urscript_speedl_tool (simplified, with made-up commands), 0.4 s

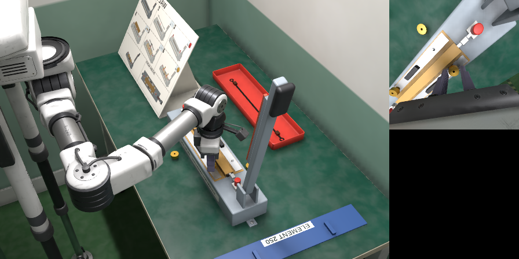R 15 965 888, 0 100 0, -10 0 -99, 29. Base. Camera 1055, -2 69 73, 100 3 0

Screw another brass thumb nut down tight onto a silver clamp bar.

speedl(in_tool([0.000, 0.000, 0.000, 0.00, 0.00, -1.64]), a=5)
rq_move(214)
set_base([0.000, 0.000, 0.000])
